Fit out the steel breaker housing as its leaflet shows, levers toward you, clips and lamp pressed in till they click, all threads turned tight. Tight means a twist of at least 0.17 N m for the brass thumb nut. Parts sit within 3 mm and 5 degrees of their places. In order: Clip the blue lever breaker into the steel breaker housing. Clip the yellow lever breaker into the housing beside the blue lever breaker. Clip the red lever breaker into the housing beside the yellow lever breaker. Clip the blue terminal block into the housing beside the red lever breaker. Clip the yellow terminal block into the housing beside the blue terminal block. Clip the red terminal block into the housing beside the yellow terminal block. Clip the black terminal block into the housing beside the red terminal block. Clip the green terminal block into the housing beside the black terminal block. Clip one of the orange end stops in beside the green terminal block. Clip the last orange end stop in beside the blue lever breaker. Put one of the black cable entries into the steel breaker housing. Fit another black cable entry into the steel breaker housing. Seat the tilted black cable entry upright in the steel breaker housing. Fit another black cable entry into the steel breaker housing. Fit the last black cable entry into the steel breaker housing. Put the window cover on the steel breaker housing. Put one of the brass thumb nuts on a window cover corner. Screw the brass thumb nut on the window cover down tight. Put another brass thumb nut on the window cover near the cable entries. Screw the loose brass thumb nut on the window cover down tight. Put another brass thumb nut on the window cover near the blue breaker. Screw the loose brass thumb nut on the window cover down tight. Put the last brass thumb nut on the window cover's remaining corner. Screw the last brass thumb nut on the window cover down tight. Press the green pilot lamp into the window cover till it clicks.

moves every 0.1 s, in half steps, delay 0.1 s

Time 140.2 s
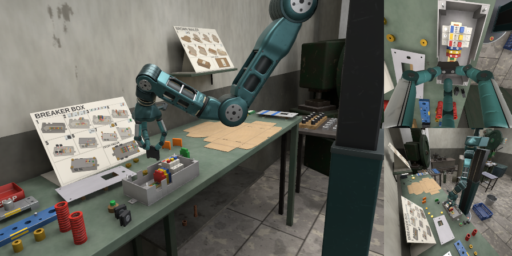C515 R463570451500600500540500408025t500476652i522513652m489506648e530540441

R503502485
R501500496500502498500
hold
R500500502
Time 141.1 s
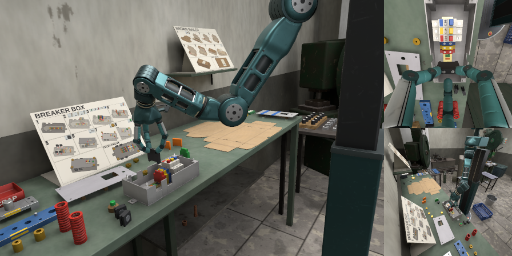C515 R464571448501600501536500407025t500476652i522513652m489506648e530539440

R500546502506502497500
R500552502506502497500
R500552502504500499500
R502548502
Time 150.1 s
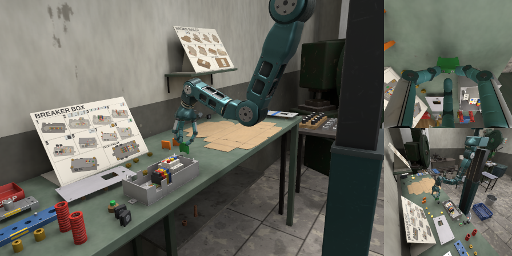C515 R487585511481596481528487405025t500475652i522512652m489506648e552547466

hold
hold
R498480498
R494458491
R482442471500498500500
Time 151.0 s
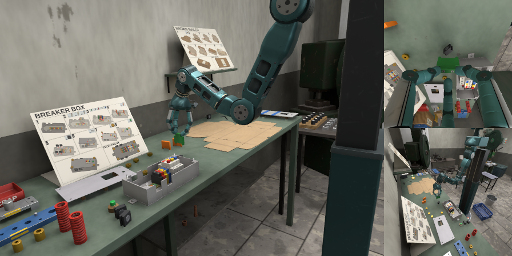C515 R480571498483597481530487405025t500475652i522512652m489506648e544545463

R453474383496492501500
R455482380496494501500
R459490382496496501500
R464500385498496500500
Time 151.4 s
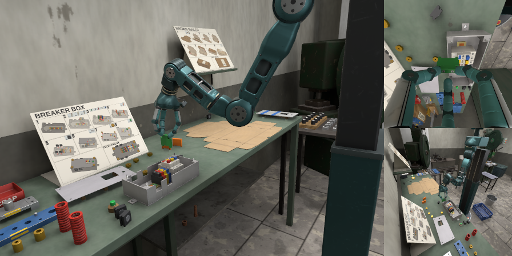C515 R470566473483596479534486407025t500475652i522512652m489506648e539544455

R470508396500496502500
R477512413
R482514428500498500500
R488512449500498500500
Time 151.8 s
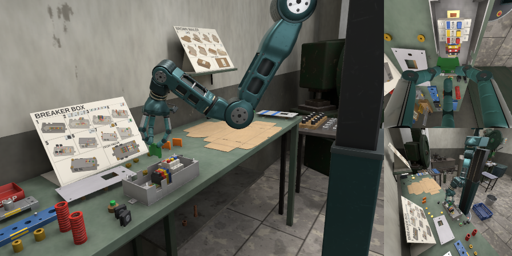C515 R464568452483596479536486408025t500475652i522512652m489506648e537543447

R492510467502498500500
R497506484
hold
hold
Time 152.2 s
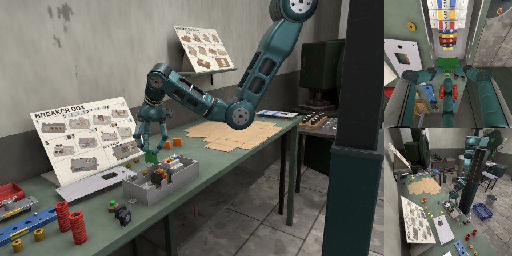C515 R462570446483597480537487408025t500475652i522512652m489506648e536543445

hold
hold
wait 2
R500514500502500498500
R500530500506500497500
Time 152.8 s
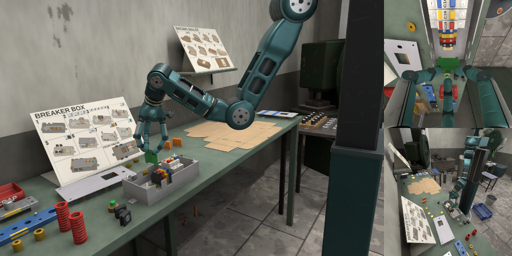C515 R462570446483597480537487408025t500475652i522512652m489506648e536543445

R500544500507500497500
R500552500506500497500
R500552502504500499500
R500548502
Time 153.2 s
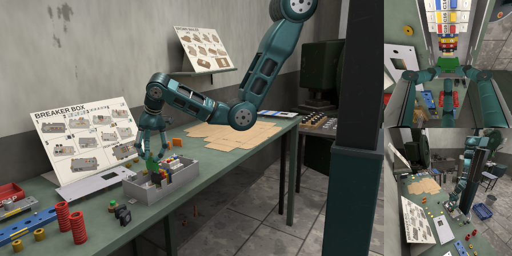C515 R462579446486598484537490408025t500475652i522512652m489506648e539545444

R503538504
R505528503
R503522506
R503520504
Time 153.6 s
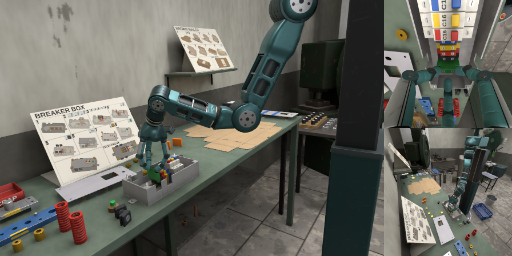C515 R463587447486598484537491408025t500475652i522512652m489506648e542546445

R502518502
R500516500
R500514500
R500512500
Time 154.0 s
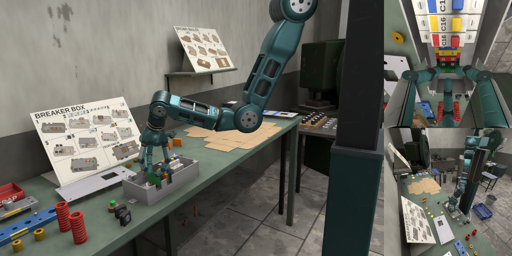C515 R463591447486598484537491408025t500475652i522512652m489506648e542546445

R500510500
R500510502i489492495
Ri489492496
R500510500i489493496
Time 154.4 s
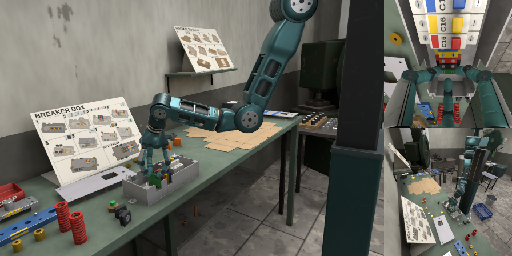C515 R463592447485598484537491408025t500475652i522512652m489506648e543546445

hold
hold
hold
R502512500
R504516499
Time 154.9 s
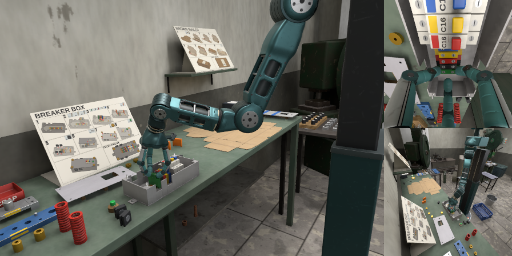C515 R463592447485598485537491407025t500475652i522513652m489506648e542546445

R506518499
R506522499
R508524498
R508526498
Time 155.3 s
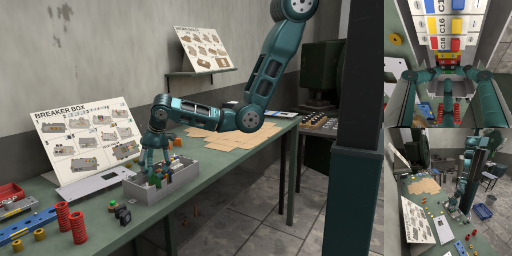C515 R463592447484598485537492407024t500476651i522513651m489506648e543546445

R508526498
R508526498
hold
hold
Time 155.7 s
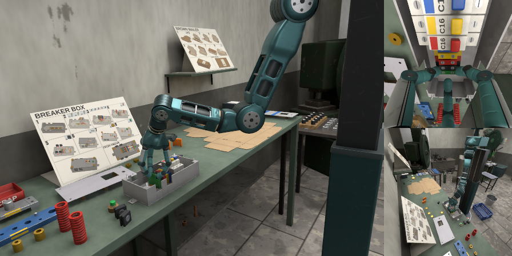C515 R463593447484598485537492408024t500475651i521512651m489506648e543546445

R506516499
R504506499
R500500500
R500494500t500507498i491495497
Rt500502499i496498499
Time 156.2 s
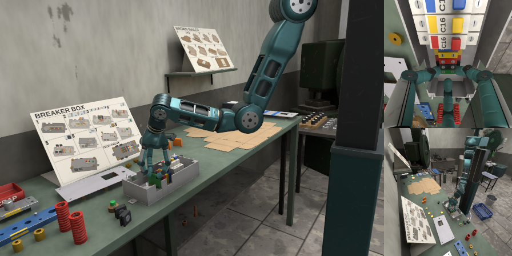C515 R463592447486598485537491408025t500475652i522513652m489506648e543546445

R500496500t500500499i500500499
Rt500499499i501500499m499501500
Rt500499499i501501499m498501500
Rt500498500m497502501
R500496502i501501500m498501500
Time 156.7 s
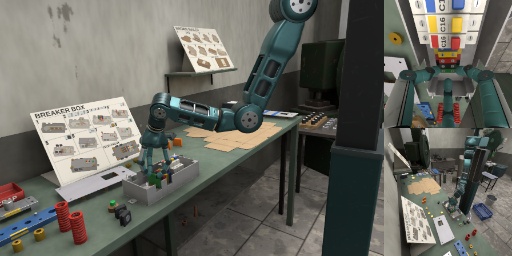C515 R463591447486598484537491408029t500472651i523514651m488507648e543546445

R500480500
R498462502t500497501i503502501m492505502
R494446511t500491501i508505501m484509504
R490440531502498498500t500486501i513507501m479512504
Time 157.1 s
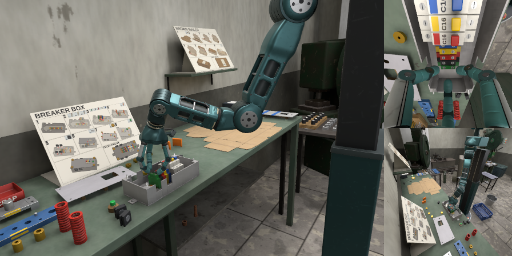C515 R463586448485598484537491408035t500470652i525515652m484509649e541545445

R482452567503496495500t500489500m483510503
R477472602505496495500i506504500
R479494624507496495500
R483506632507496495500m498501500
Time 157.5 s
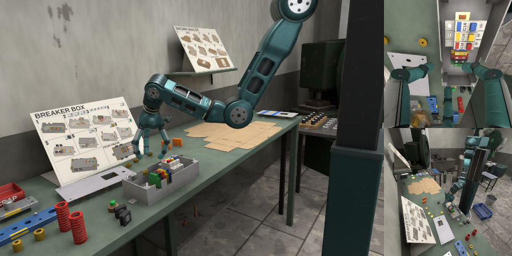C515 R459577464488598487539492408067t500458652i536521652m465520653e534542452

R493512632507494493500
R499512633507494495500
R505512631507494495500
R507512633509494494500
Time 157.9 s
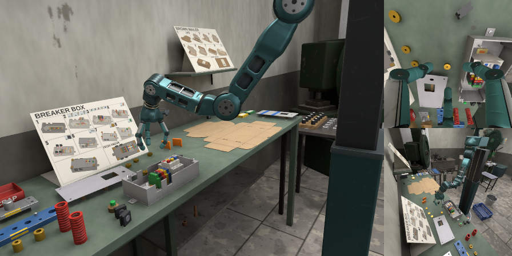C515 R458580492494599491542494410068t500457652i537521652m464521653e529537463

R509512633509494494500
R509512631507494497500
R509510622506494497500
R509508612506494497500
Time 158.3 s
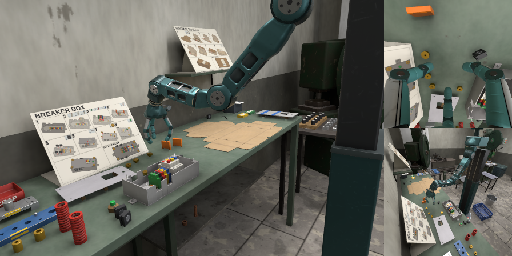C515 R460582520498600495546496411068t500457652i537521652m464521653e526530476

R510506596508494498500
R509506578
R507504556504498499500
R503502538504498499500
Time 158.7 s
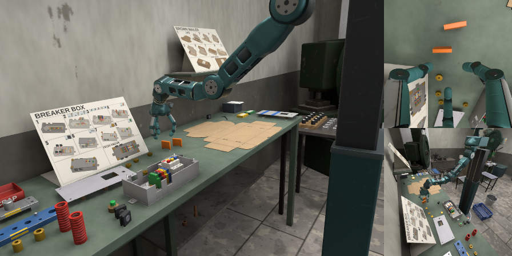C515 R462584539500600498549499413068t500457652i537521652m464521653e523523486

R501502518
R501500506
hold
hold
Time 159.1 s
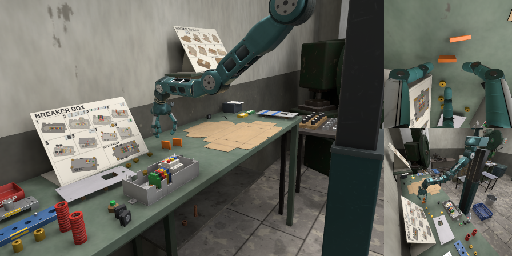C515 R462584542500600500550500413068t500457652i537521652m464521653e523522487

hold
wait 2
R500520500500498500500
R500540500
R500550500
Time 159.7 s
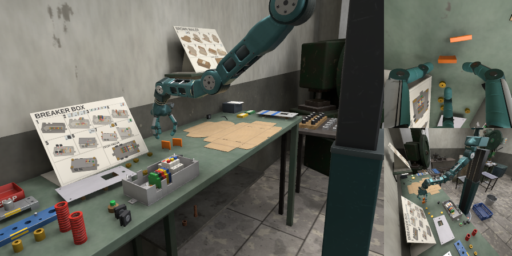C515 R462588542501600500551500414068t500457652i537521652m464521653e523521488

R498546500500500502500
R498538502
R500526502
R500514500
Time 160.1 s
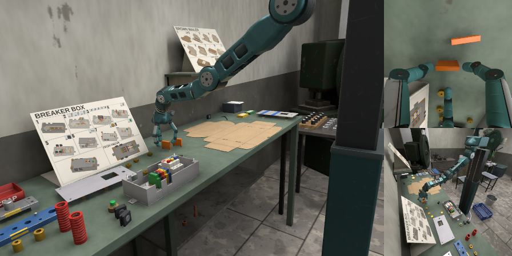C515 R462596543500600500551500414068t500457652i537521652m464521653e521518489

hold
hold
Rt500503500i498499500m502499500
Rt500508500i493496500m507496500
Rt500512500i490494500m510494500
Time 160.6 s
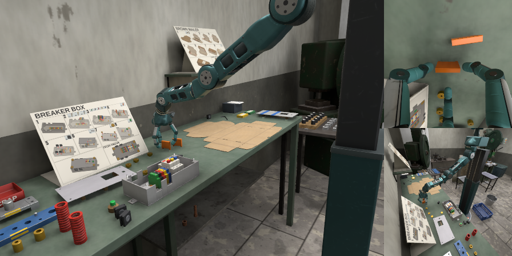C515 R462597543500600500551500414063t500460652i535520652m465520653e521517489

Rt500512500i490494500m511494500
Rt500502500i499499500m504498500
Rt500511496i485491494m512493495
Rt500523490i470483484m525486486
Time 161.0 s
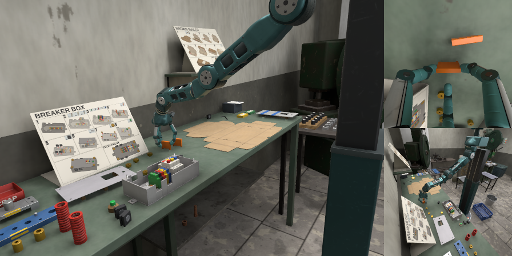C515 R462597543500600500551500414049t500466653i531518653m475514652e521517489

Rt500532484i461477475m533481477
Ri462478477m523487484
Rt500533484i460477475m512493493
Rm500500504
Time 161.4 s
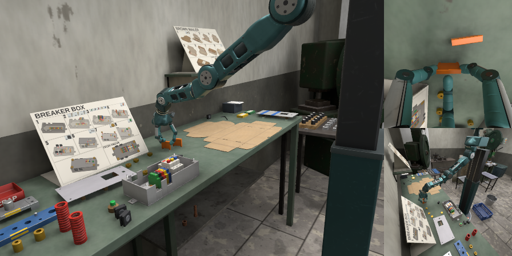C515 R462597542500600500551500414032t500468652i530517652m505497633e521517489

Rt500532485
hold
R500498500m501500500
R500490500
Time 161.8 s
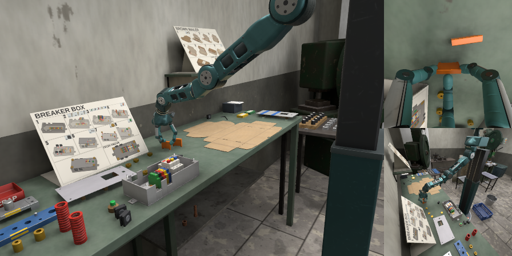C515 R462597543500600500551500414031t500468652i530517652m504498637e521517489

R500482500
R500472500
R500468500
R502472500
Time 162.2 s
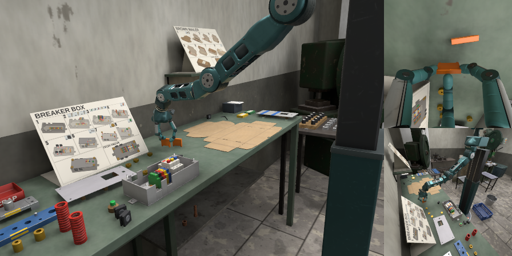C515 R462592542500600500551500414031t500468652i530517652m505497637e523520488

R500478500
R500488500
hold
hold
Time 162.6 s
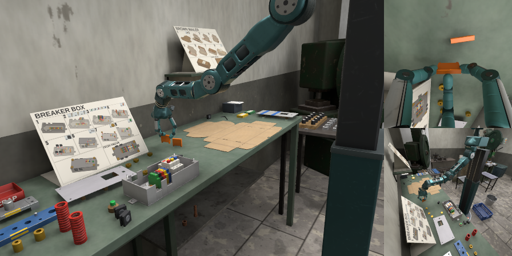C515 R462589543500600500551500414031t500468652i530517652m505497637e523521488

Ri459478476
R500496498
R499482494i459478476
R495466483i459478475
R489464455500502498500i459478475
R485472423497504494500i459478475
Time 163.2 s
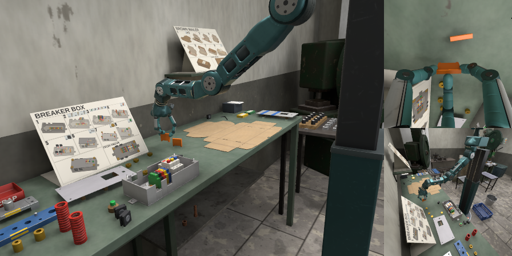C515 R461584540500600500551500414031t500468652i530517652m505497637e524524484

R484490395497504494500i459478475
R481500379499506494500i459478475
R483502371499506494500i459478475
R486494372499506496500i459478475
